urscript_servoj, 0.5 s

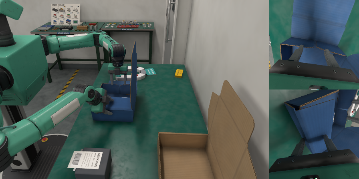R joints 86 56 -90 121 -103 48 -102, 569 -130 90, 39 54 -74, 2 80 60, 61. L joints 88 33 -83 99 90 -96 -24, 583 119 87, -2 0 -100, 100 -1 -2, 68. Torso joints 511. Base. Camera 738 -918 687, -5 85 -53, 100 5 -1
servoj([1.5093, 0.9715, -1.5666, 2.1072, -1.7960, 0.8325, -1.7834]) # right
rq_move(115) # right
servoj([1.5313, 0.5708, -1.4514, 1.7305, 1.5680, -1.6765, -0.4243]) # left
rq_move(98) # left
set_torso([0.511])
set_base([0.000, 0.000, 0.0000])

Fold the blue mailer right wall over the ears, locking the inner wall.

servoj([1.5861, 0.7771, -1.6720, 2.0710, -1.9470, 1.1817, -1.6863]) # right
rq_move(144) # right
servoj([1.5167, 0.5733, -1.4611, 1.7359, 1.5564, -1.6644, -0.4238]) # left
rq_move(93) # left
set_torso([0.515])
set_base([0.000, 0.000, -0.0004])
